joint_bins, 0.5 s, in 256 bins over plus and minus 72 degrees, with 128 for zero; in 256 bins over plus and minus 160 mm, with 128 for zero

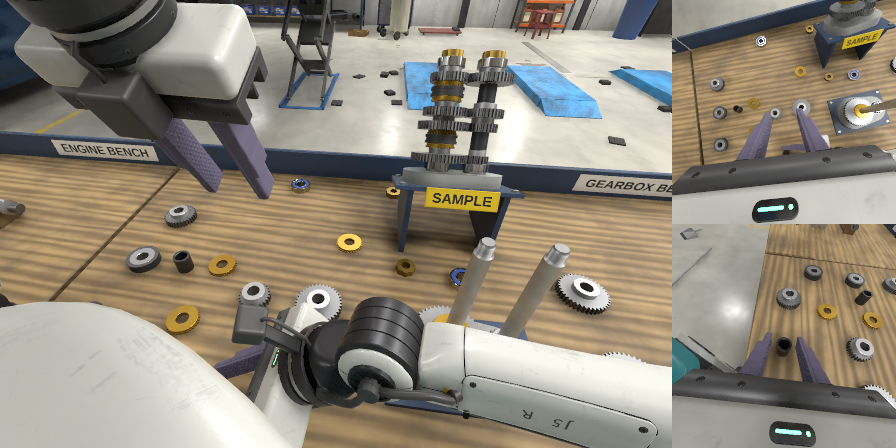R joints 82 -9 -100 101 -91 37 -12, 171 280 39, -35 64 -68, 88 47 0, 45. L joints 147 72 -90 140 -63 113 95, 285 314 275, 40 21 -89, 46 -89 0, 47. Torso joints 316. Base. Head 40 40. Camera 135 55 455, 58 49 -64, 65 -76 0

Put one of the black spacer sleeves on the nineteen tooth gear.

126 128 126 127 127 127 127 11 128 128 128 128 128 128 128 93 128 128 128 128 128 128
